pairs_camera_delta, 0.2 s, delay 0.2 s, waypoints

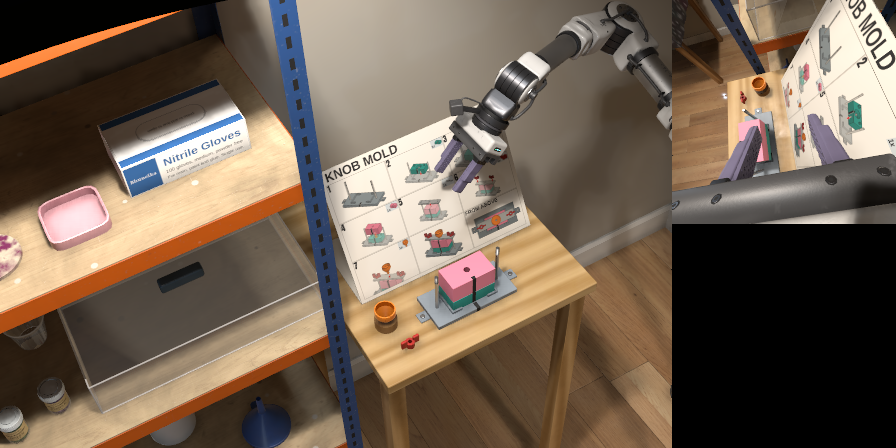R 225 -94 1878, -51 77 39, -46 -63 63, 56. Base. Camera 1611, -9 -66 -75

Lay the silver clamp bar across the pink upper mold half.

position x=-35 y=-98 z=+20 rotation rx=+1.5 ry=+0.9 rz=-1.1 | base forward=+0 left=+0 turn_left=+0.0
